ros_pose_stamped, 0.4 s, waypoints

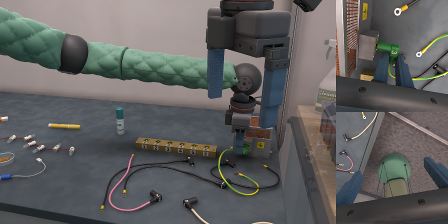R 631 -113 347, 0 0 -100, 0 -100 0, 110. L 901 226 51, 0 0 -100, -63 -78 0, 13. Camera 378 -449 496, 37 85 -37, 91 -40 -1
right_pose: {position: {x: 0.6313, y: -0.1130, z: 0.3471}, orientation: {x: 1.000, y: 0.000, z: -0.001, w: 0.001}}
right_gripper: {position: 0.1100}
left_pose: {position: {x: 0.9014, y: 0.2259, z: 0.0512}, orientation: {x: -0.943, y: 0.332, z: -0.001, w: 0.001}}
left_gripper: {position: 0.0129}

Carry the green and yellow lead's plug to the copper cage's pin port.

right_pose: {position: {x: 0.6312, y: -0.1125, z: 0.3472}, orientation: {x: 1.000, y: 0.000, z: 0.000, w: 0.001}}
left_pose: {position: {x: 0.9092, y: 0.2353, z: 0.0508}, orientation: {x: -0.945, y: 0.328, z: 0.002, w: -0.001}}
left_gripper: {position: 0.0000}
